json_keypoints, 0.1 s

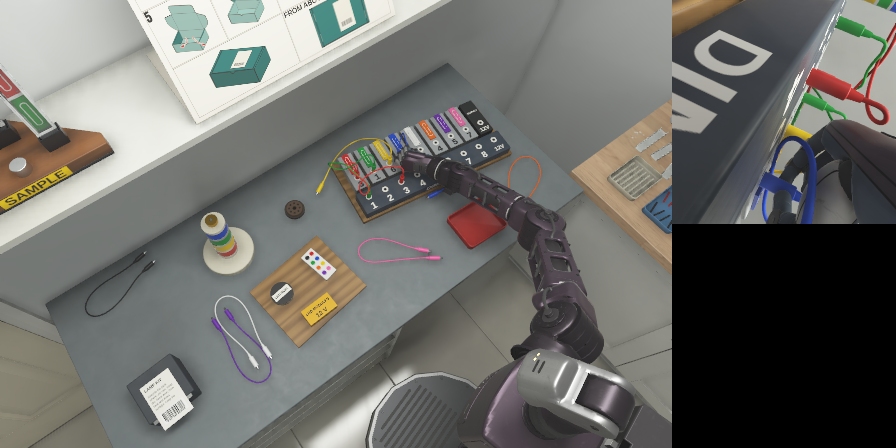R 612 -490 63, 73 -58 -37, 63 78 1, 0, tips 13 31 90, 15 48 92, 6 37 53, -8 36 47, -19 35 43. Base. Camera 248 232 1261, 28 -32 -91, -77 -64 -2
{"arm": {"points": [524.9, -420.2, 107.7, 605.6, -497.7, 63.3, 618.2, -482.2, 63.5], "thumb": [13.0, 31.1, 89.9], "index": [15.2, 48.5, 92.3], "middle": [5.7, 37.5, 53.1], "ring": [-8.5, 36.4, 47.1], "little": [-18.6, 35.4, 42.9]}, "base": [0.0, 0.0, 0.000]}

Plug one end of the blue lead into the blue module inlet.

{"arm": {"points": [524.1, -423.1, 100.8, 604.1, -501.1, 55.9, 616.7, -485.6, 55.9], "thumb": [18.8, 54.5, 72.0], "index": [21.3, 22.8, 71.2], "middle": [5.7, 37.2, 53.5], "ring": [-8.7, 36.4, 47.4], "little": [-17.8, 35.2, 43.0]}, "base": [-0.1, 0.1, -0.001]}
